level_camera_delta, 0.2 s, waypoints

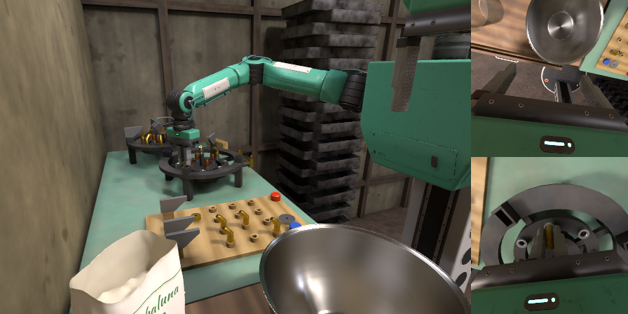R -174 315 869, 0 100 0, -81 0 59, 14. L 227 43 282, 0 100 0, -40 0 92, 110. Base. Camera 420, 0 32 95, 100 0 0

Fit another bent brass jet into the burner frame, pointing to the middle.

R501501500500499500486 L500500500500500500500 B500500500
